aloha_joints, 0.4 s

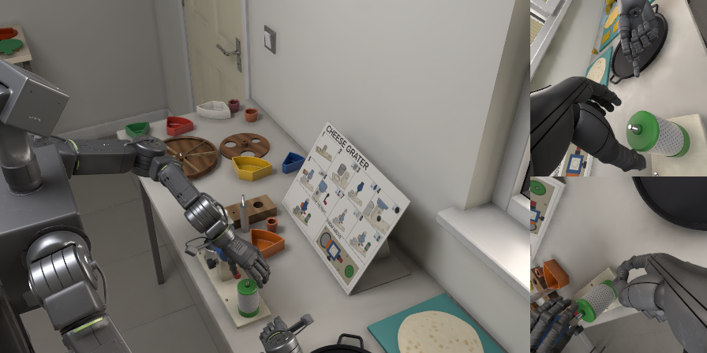R joints 11 50 -19 94 102 -65 82, 469 -209 120, -1 100 -1, 34 0 -94, 0, tips 27 66 80, 24 92 102, 5 33 54, -8 32 49, -18 32 46. L joints 67 19 -88 105 38 -58 31, 473 -88 130, 19 3 -98, -51 86 -7, 69, tips 13 2 105, 18 -79 106, 3 -79 105, -11 -79 102, -23 -77 91. Torso joints 830. Base. Camera 103 -1000 1151, 34 73 -59, 90 -43 -2
[1.162, 0.339, -1.534, 1.825, 0.664, -1.008, 0.538, 0.85, 0.013, 0.002, 0.105, 0.018, -0.079, 0.106, 0.003, -0.079, 0.105, -0.011, -0.079, 0.102, -0.023, -0.077, 0.091, 0.192, 0.875, -0.334, 1.647, 1.786, -1.139, 1.439, 0.00, 0.027, 0.066, 0.080, 0.024, 0.092, 0.102, 0.005, 0.033, 0.054, -0.008, 0.032, 0.049, -0.018, 0.032, 0.046, 0.830, 0.000, 0.000, 0.000]

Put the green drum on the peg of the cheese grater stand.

[1.263, 0.457, -1.408, 1.848, 0.754, -1.004, 0.580, 0.84, 0.013, 0.001, 0.105, 0.018, -0.080, 0.106, 0.003, -0.080, 0.105, -0.011, -0.079, 0.102, -0.024, -0.081, 0.089, 0.192, 0.873, -0.335, 1.644, 1.786, -1.138, 1.437, 0.00, 0.028, 0.066, 0.080, 0.024, 0.093, 0.102, 0.005, 0.033, 0.055, -0.008, 0.031, 0.050, -0.018, 0.031, 0.045, 0.831, 0.000, 0.000, 0.000]
